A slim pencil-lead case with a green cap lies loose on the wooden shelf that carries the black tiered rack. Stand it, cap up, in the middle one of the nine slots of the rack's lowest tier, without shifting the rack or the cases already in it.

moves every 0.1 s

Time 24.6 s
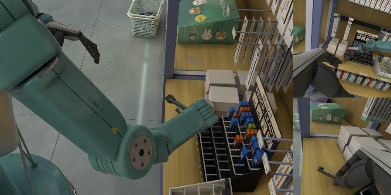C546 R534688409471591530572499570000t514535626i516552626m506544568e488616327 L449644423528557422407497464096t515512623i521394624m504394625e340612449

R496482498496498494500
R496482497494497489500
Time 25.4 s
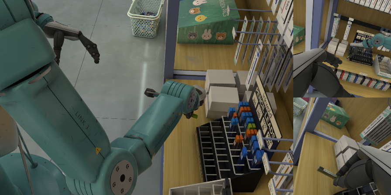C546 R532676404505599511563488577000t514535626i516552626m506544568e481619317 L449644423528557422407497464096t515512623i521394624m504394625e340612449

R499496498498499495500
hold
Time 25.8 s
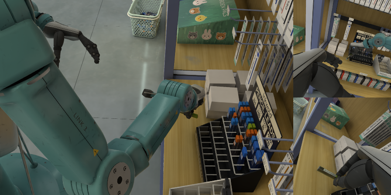C546 R532676403508599511562487577000t514535626i516552626m506544568e479619316 L449644423528557422407497464096t515512623i521394624m504394625e340612449

R500498498498499497500
R499495495496498492500
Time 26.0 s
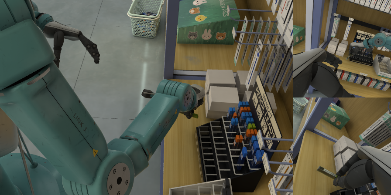C546 R532675402511599509561487578000t514535626i516552626m506544568e479619316 L449644423528557422407497464096t515512623i521394624m504394625e340612449

R497494493494497487500
R497494491493497485500
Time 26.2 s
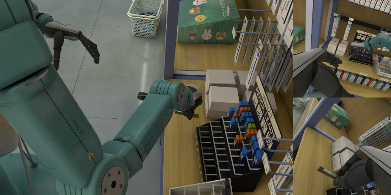C546 R532674401521598505558484580000t514535626i516552626m506544568e477620315 L449644423528557422407497464096t515512623i521394624m504394625e340612449

R498493491492497484500
R498494490492498484500
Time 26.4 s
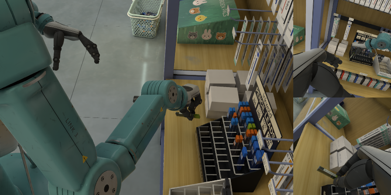C546 R532672398532595500554482582000t514535626i516552626m506544568e474620314 L449644423528557422407497464096t515512623i521394624m504394625e340612449

R498495490492498484500
R499495489492498484500
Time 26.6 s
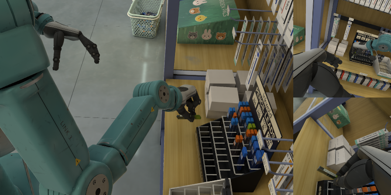C546 R532671396543590495551481584000t514535626i516552626m506544568e470621313 L449644423528557422407497464096t515512623i521394624m504394625e340612449

R499496489492498483500
R499497489492498483500
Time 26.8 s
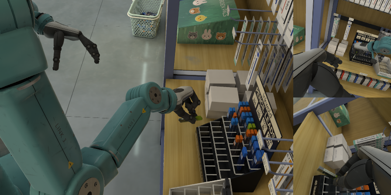C546 R532670393553584490547480586000t514535626i516552626m506544568e467622312 L449644423528557422407497464096t515512623i521394624m504394625e340612449

R500498489492498484500
R501498488493498484500e487501495
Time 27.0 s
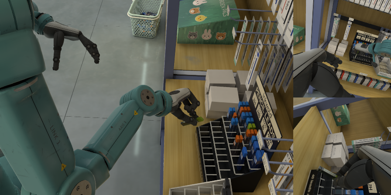C546 R533669391563577487543480588000t514535626i516552626m506544568e463622311 L449644423528557422407497464096t515512623i521394624m504394625e340612449

R501499488493498483500
R501499488493498483500
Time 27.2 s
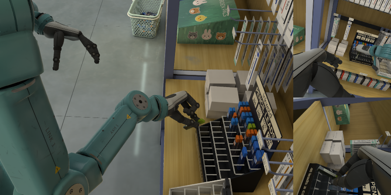C546 R534668388572567484539479589000t514535626i516552626m506544568e460622310 L449644423528557422407497464096t515512623i521394624m504394625e340612449

R501500488493498483500
R502501488493498483500
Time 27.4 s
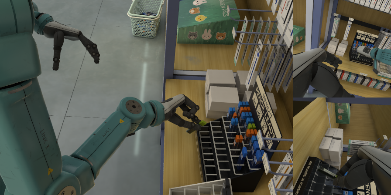C546 R534668385580557482536479591000t514535626i516552626m506544568e457623310 L449644423528557422407497464096t515512623i521394624m504394625e340612449

R502501488493498483500
R503502487493498483500
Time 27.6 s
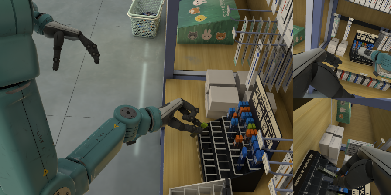C546 R535668383586546480532480593000t514535626i516552626m506544568e455623309 L449644423528557422407497464096t515512623i521394624m504394625e340612449

R504503488493498483500
R505504488494498483500
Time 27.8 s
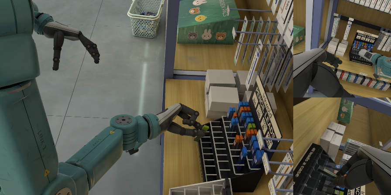C546 R536668380592534480528481594000t514535626i516552626m506544568e455622309 L449644423528557423407497464096t515512623i521394624m504394625e340612449

R505504489494498483500
R506505490494497484500
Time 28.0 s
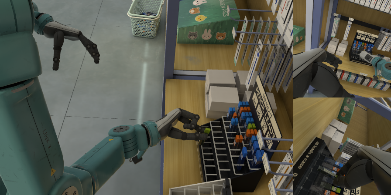C546 R537669378596522480524481595000t514535626i516552626m506544568e458622308 L449644423528557423407497464096t515512623i521394624m504394625e340612449

R506507492494498486500
R506507494496498490500
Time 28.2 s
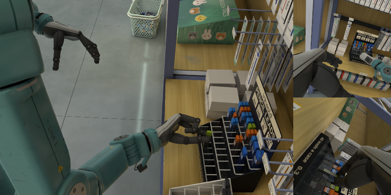C546 R538670376598512481521483596000t514535626i516552626m506544568e461622309 L449644423528557423407497464096t515512623i521394624m504394625e340612449

R505506497497499494500
hold
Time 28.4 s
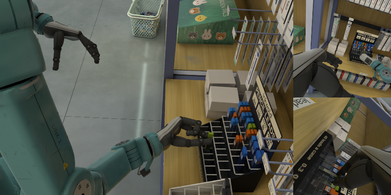C546 R539671376598508482519484597000t514535626i516552626m506544568e463622310 L449644423528557423407497464096t515512623i521394624m504394625e340612449

hold
hold
hold
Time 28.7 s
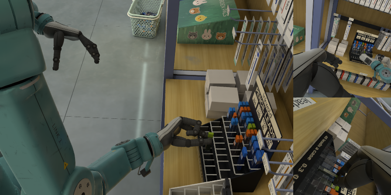C546 R539671376598508482519484597000t514535626i516552626m506544568e463622310 L449644423528557422407497464096t515512623i521394624m504394625e340612449

R501500500500501502500
R501502500499502503500
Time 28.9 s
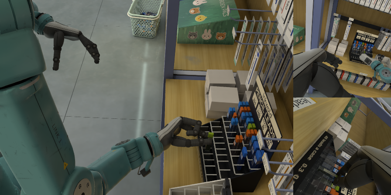C546 R540671376598509481520484597000t514535626i516552626m506544568e463622310 L449644423528557422407497464096t515512623i521394624m504394625e340612449

R501507500499502503500
R501512500
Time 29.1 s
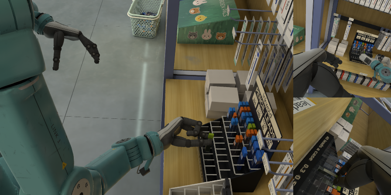C546 R540672376597511480522486597000t514535626i516552626m506544568e463622311 L449644423528557422407497464096t515512623i521394624m504394625e340612449

R501514500
R500515500
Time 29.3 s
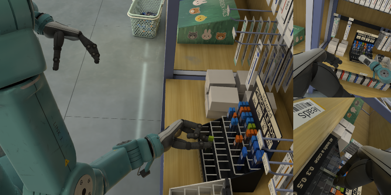C546 R540675376597511480522486597000t514535626i516552626m506544568e463623313 L449644423528557423407497464096t515512623i521394624m504394625e340612449

R500512500
R500510500
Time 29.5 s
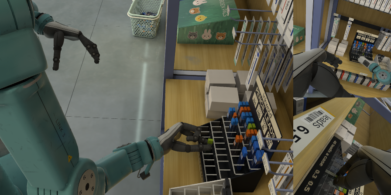C546 R540678376597511480522486596000t514535626i516552626m506544568e464623316 L449644423528557423407497464096t515512623i521394624m504394625e340612449

R500507500
R500505500
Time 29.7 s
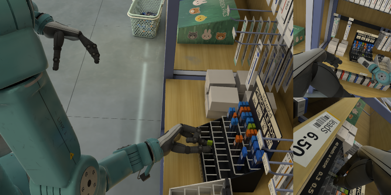C546 R540679376597511480522486596000t514535626i516552626m506544568e465623317 L449644423528557423407497464096t515512623i521394624m504394625e340612449

hold
hold
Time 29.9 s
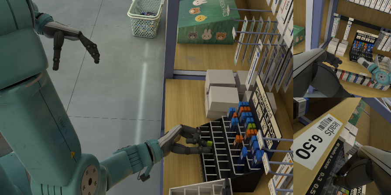C546 R540680376597511480522486596000t514535626i516552626m506544568e465623317 L449644423528557422407497464096t515512623i521394624m504394625e340612449

hold
Rt501505499i500499500
Rt500499500i500501500
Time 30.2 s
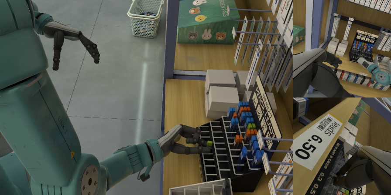C546 R540680376597512480522486596000t514535626i516552626m506544568e465623317 L449644423528557422407497464096t515512623i521394624m504394625e340612449

hold
Rt500498500i500501500
